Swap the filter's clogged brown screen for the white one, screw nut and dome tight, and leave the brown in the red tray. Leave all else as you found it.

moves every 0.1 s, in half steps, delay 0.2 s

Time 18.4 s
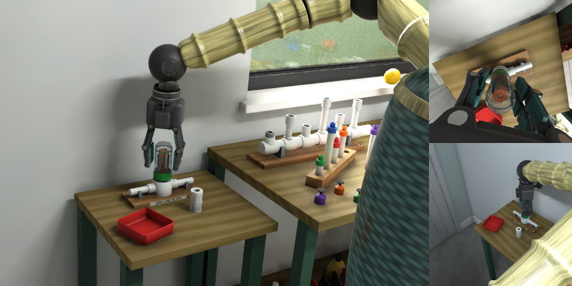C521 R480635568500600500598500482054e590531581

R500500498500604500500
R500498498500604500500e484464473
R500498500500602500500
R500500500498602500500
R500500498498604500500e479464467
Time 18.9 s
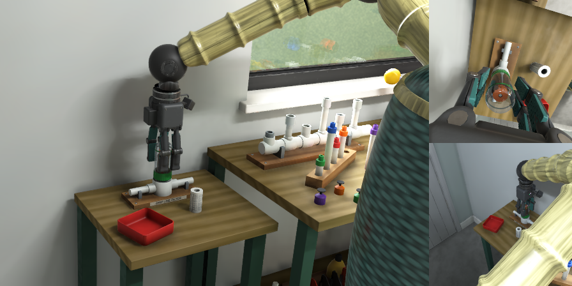C521 R480635568500600500541500409054e586521574

R500498498500604500500
R500498500500604500500e476462460
R498498500500604500500
R500500500500604500500e471464453
R500500498500602500500
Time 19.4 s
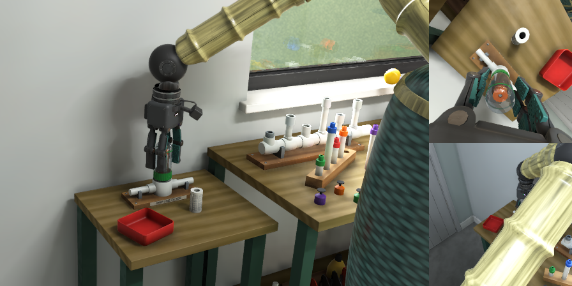C521 R480635568500600500440500420054e579509562

R500498498500600500500
R500498498500586500500e474474456
R500498500500568500479
R500500502498540500500
hold
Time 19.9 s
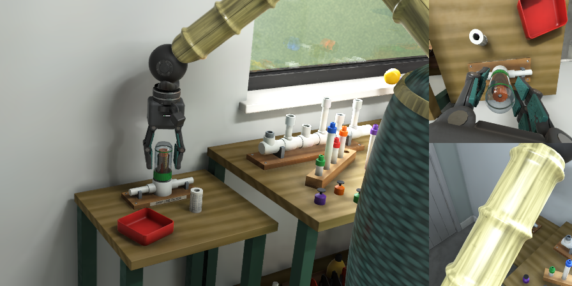C521 R480635568500600500400500495054e571501550

R500500498500478500500
R500500498502448500500
R500500500500420500500e526524544
R500498500500402500500e534534558
R500498500500394500500
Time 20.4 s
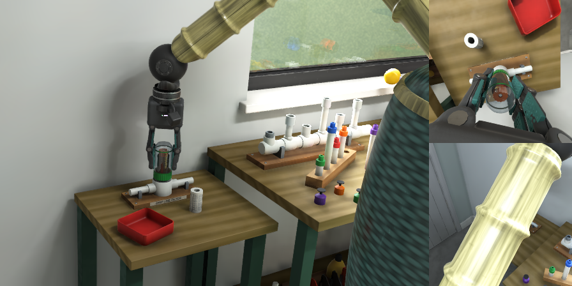C521 R480635568500600500401500489039e572501551

R500498500500394500500e533542553
R500498500500394500500
R500498500500394500500e529544549
R500498500500394500500
R498498500500394500500e522542540
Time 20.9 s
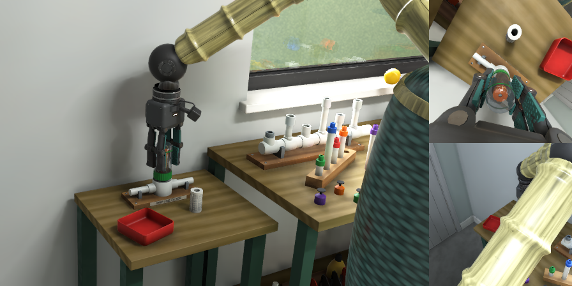C521 R480635568500600500460500409039e582513567

R498498498500396500500
R500498500500396500500e521540533
R500498498500394500500
R500498500500394500500e518540529
R500498498500394500500
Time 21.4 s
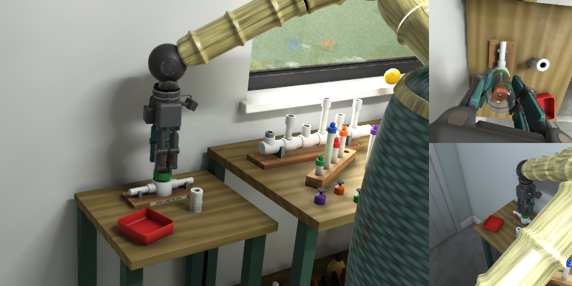C521 R480635568501600500553500415039e587524576

R500498498500394500500e517538525
R500498498500394500500
R500498498500394500500e515536522
R500498498500394500500
R500498498498394500500e512532518
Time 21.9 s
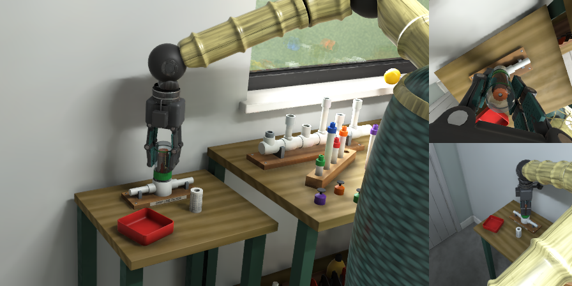C521 R480635568500600501599500488039e590531581

R502500500500396500500
R500502500500396500500e510530514
R500500498500394498500
R500500500500396498500e506528511
R502498500500412500500
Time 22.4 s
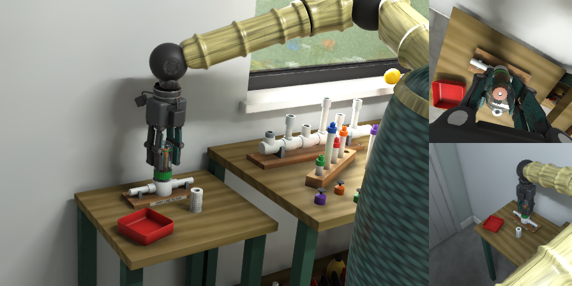C521 R480634568499600500558500581039e593541586

R502500500500432500500e507520509
R502500500500462500500
R500500500500486498500
hold
hold
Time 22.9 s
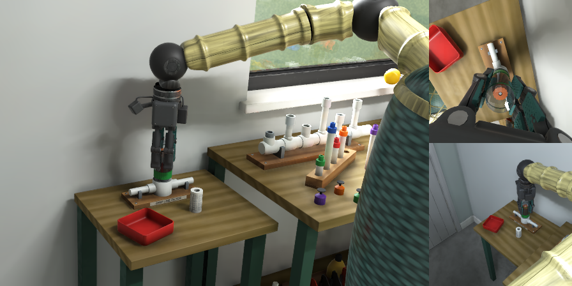C521 R480634568499600500501500600039e595545588

R502496498
R502492498
R502492500
hold
hold
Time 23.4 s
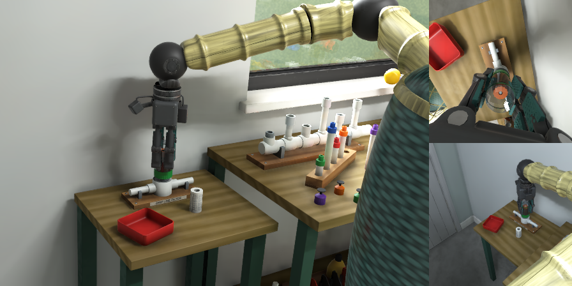C521 R480633568500600500500500600039e595544588

hold
R500486498500514500500
R500470498500532500500
R498444500500560500500e506462489
R498424500500584500500e508448485
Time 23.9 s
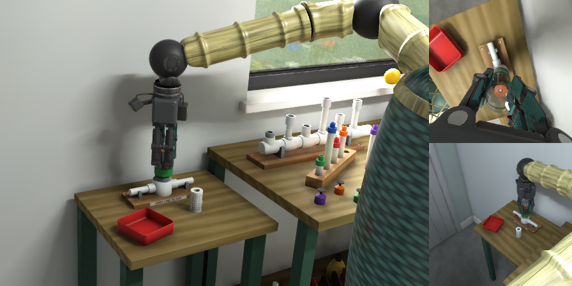C521 R480630568500600500511500599039e595542587

R500420500500598500500e507438479
R505428497500602500500e507436477
R515450492500604500500e515444480
R532472489500602500500e525448483
R554494480498600500500e540452490
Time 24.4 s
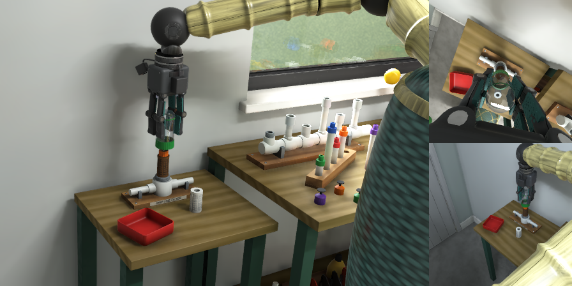C521 R481613567500600501584500555039e598527582

R573506472498598500500e552452491
R582516468498596500500e556452490
R584520466498596500500e555452486
R584522468498596498500e551452483
R586524468500596498500e547454481
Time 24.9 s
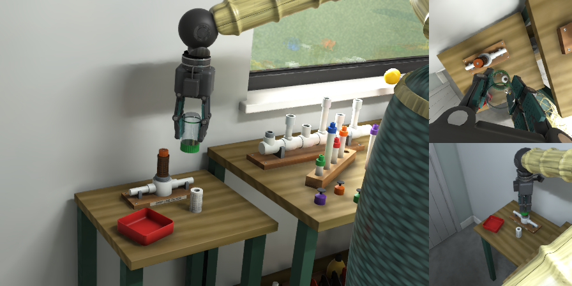C521 R500615560499600500595501468039e611513579

R584528468500598498500e542454476
R580538467498600500500e532454472
R569550472498600500500e514458472
R549568481498600500500e482468473
R528582488498596498500e451478473
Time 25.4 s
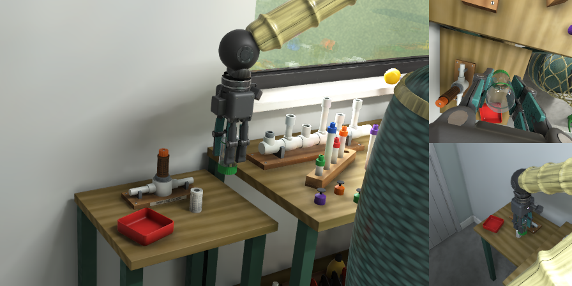C521 R521624552500600500532500405039e621501573

R513588496500582498500e434492478
R504580499500564500500
R500558500500538500500
R498536500500516500500
R498524498
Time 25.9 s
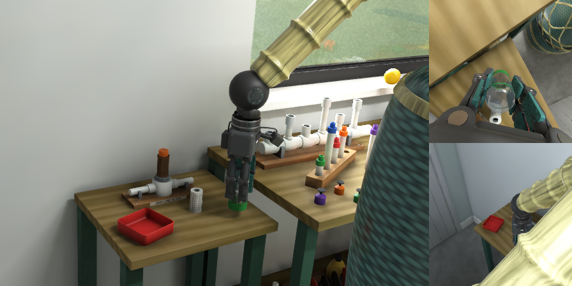C521 R525645551501600499467500406039e606499568

R500518500
R500508500
hold
hold
R500504500
R500500500500500500517
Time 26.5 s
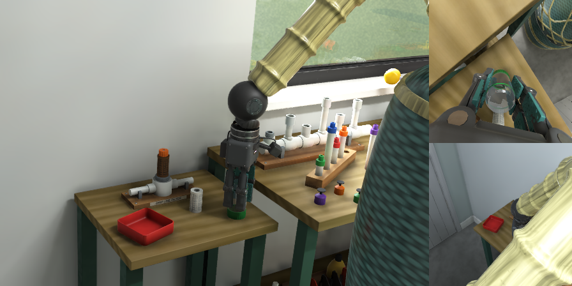C521 R525648551500600500465500406039e603500567

hold
hold
hold
R500496500500502500500
R500486500500510500500
R500470500500524500500e514478488
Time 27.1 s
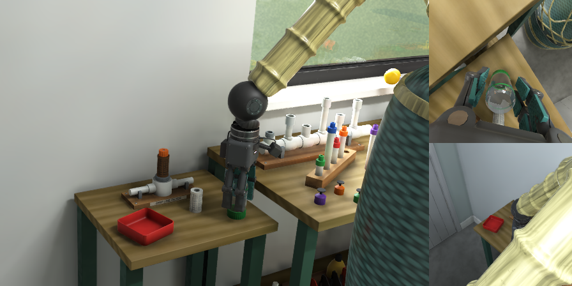C521 R525648551500600500465500406056e603500567

R500442498500544500500e522460473
R500422498500562500478e528442458
R498422498500572500500e522440449
R492436503500576500500e508448447
R470452512500576500500e483462451
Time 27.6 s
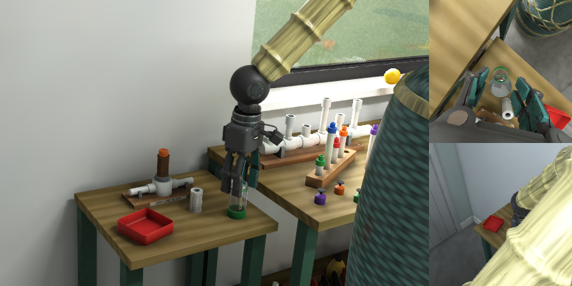C521 R525637551500600500438500421055e608492562

R444460522498574500500
R419468528498574500500
R406472535500576500500e423498460
R400474536500576498500e419504462
R399476538500574500500e416510463
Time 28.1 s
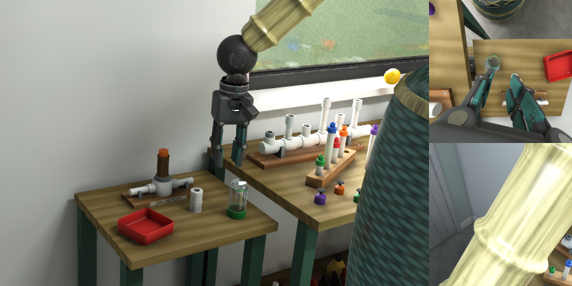C521 R514624555500600499402499480034e601483549

R399482538500574500500e415514461
R404486536502574502500e417520461
R419496530502574502500e423520460
R442508524502572500500e433518462
R470530512502558500500
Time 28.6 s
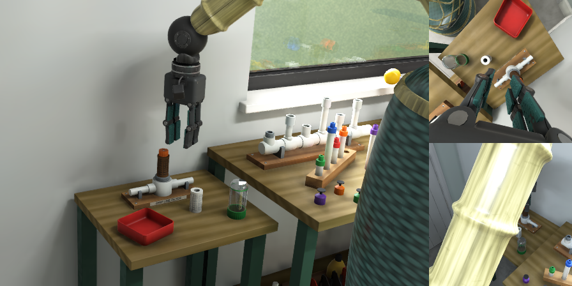C521 R486618566500600499416500554034e575487537

R490546502502542502500
R500542500500522502500
R502528500500508500478
R502516500
hold
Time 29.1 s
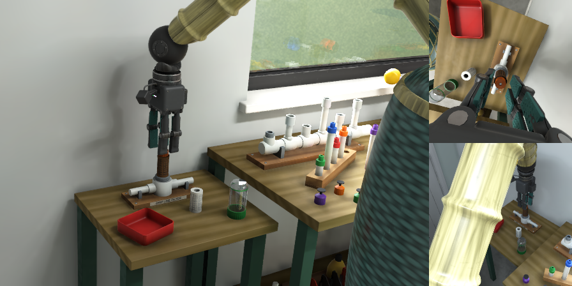C521 R479625568500600500444500583034e566491533

hold
hold
hold
R500502498500474500500
R500502498500446500500
R500500498500420500500e534516556
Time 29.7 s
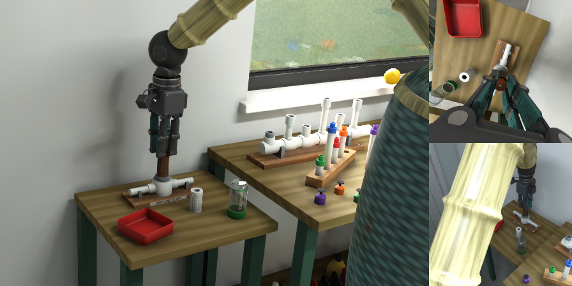C521 R480627568500600500443500582019e565492534

R500500498500402500500
R500500498498394502500
R500500498498394500500e542532571
R500500500498394500500
R500500500498396500500
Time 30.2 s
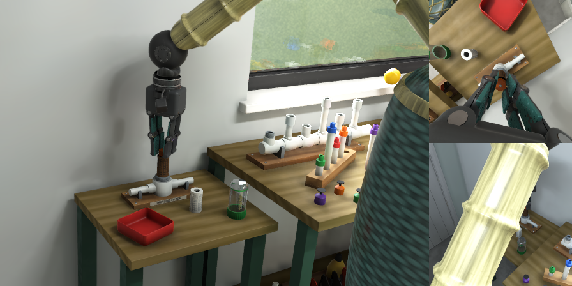C521 R480627568500600500401500516019e574497549

R500500500498396500500e535540562
R500500500500394500500
R500500500500394500500e530544555
R500500500500394500500
R500500500500394500500
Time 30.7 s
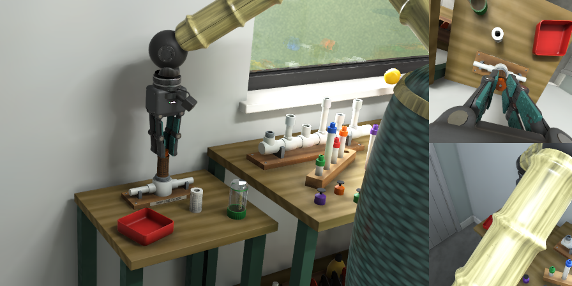C521 R480627568500600500430501428019e583507563

R500500498500396500500e524544544
R498500498500396500500
R500500498498394500500
R500500498498394500500e519546535
R500500498500396500500
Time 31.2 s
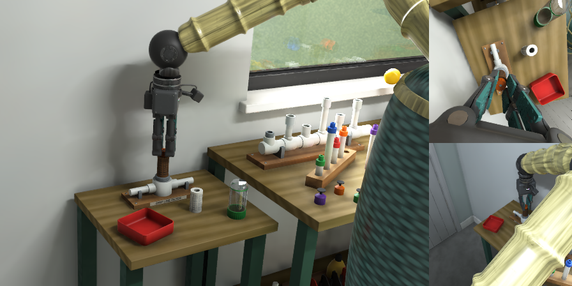C521 R480627568500600501519501402019e588517573

R500500498500396500500e516542529
R500500498500396500500
R500500498498396500500e513538524
R500500498498394500500
R500500498500394500500e511538522
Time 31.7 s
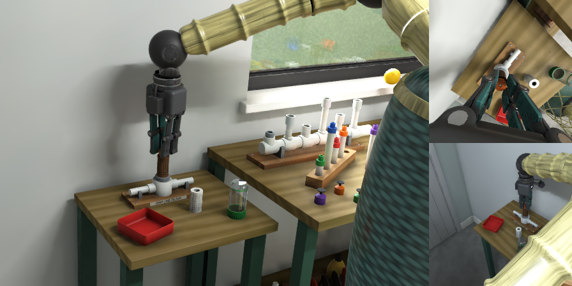C521 R480627568500600501591500459019e592527580

R500500498500396500500
R502500498500396500500e510534518
R502500498500398500500
R502500498500412500500e506528513
R502500498500432498500
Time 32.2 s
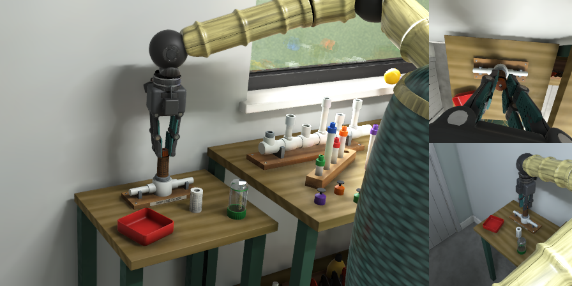C521 R480627568500600501586500552019e594536585

R502500498500460498500
hold
hold
hold
R502500498500504500515
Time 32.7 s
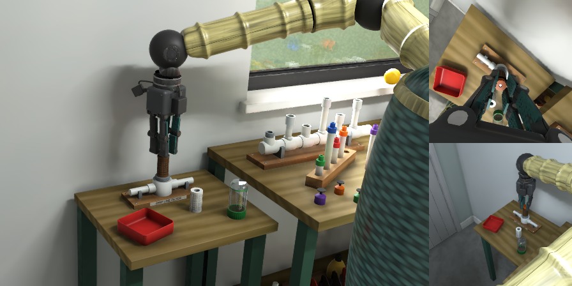C521 R479627568500600500557500582019e595538586

R502500498500510500500
R502500500500530500500e498500500
R500498500500554498500
R500500500498578500500
R500498500500596500500e494474487
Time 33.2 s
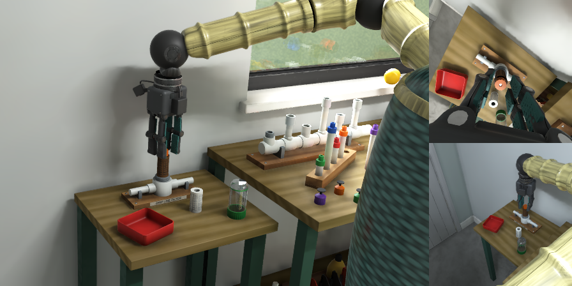C521 R480627568500600500570500572034e595537585

R500498500500604500500
R500500500500604500500e492470485
R498498500500604500500
R500498498500606500500e491466480
R500498498500606500500
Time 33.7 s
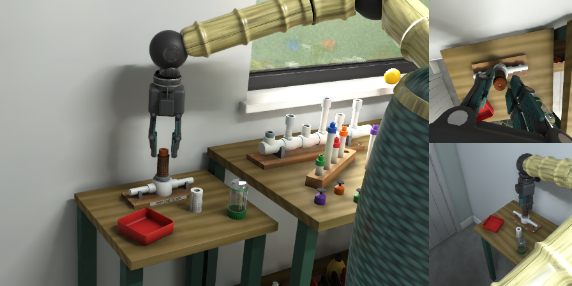C521 R480627568500600500600500491034e592529581

R500498498500604500500e489466478
R498498500500604500500
R500500500498604500500e486464474
R500498500500604500500e486464472
R500498500500606500500
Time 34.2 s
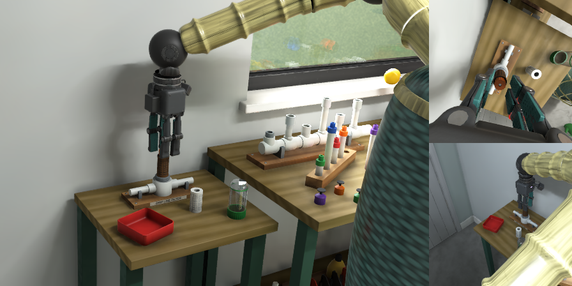C521 R480627568501600500548500412034e589519575

R500498498500606500500e481460465
R498500498500604500500
R500500498500604500500e478460460
R500498500500604500500
R500498500500604500500e476460456
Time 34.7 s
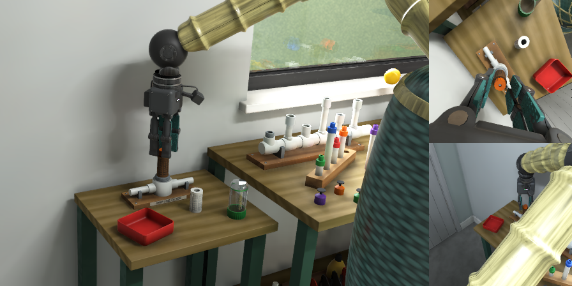C521 R480627568500600500454500411034e584509565

R498498500500604500500
R500500500500606500500
R500498498500606500500e470466445
R500498498500604500500
R500500500500604500500
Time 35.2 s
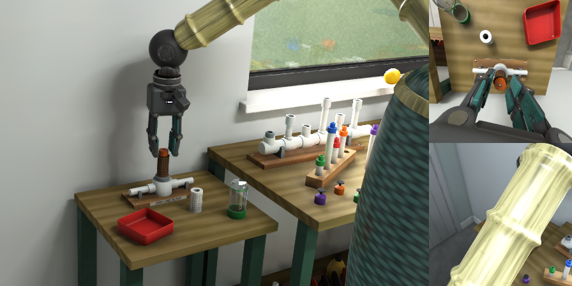C521 R480627568500600500402500478034e578500554

R498498500500604500500e465474438
R500498498500602500500
R502500500500588500500
R500500500500568500478
R498498500500540500500
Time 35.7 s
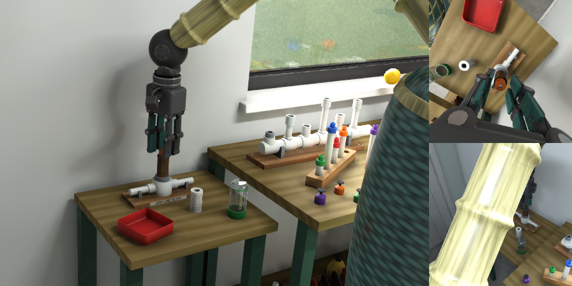C521 R480627568500600500433500574034e567492535

R500500500
R500500498500478500500e511504520
R500500498500446500500
R500500498500416500500
R500500498500396500500e540522569
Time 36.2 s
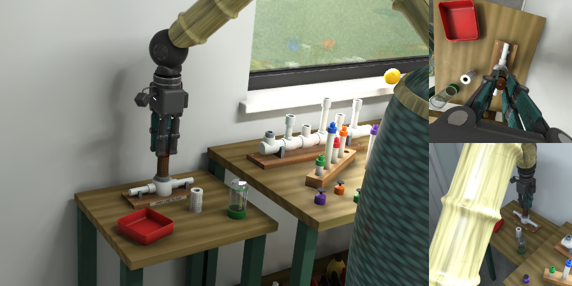C521 R480627568500600500448500585019e565492533

R500500498500390500500
R500500498498388500500e544534573
R500500498498388500500
R500500498498388500500e540542569
R500500498498390500500
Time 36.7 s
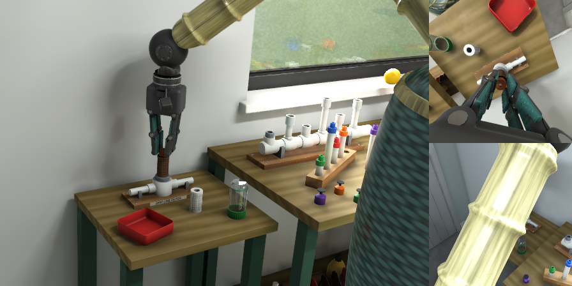C521 R480627568500600500400500502018e577499552

R500500498498390500500e533546562
R500500498500388500500
R500500498500388500500e529548553
R500500498500390500500
R500500498498390500500e524548544
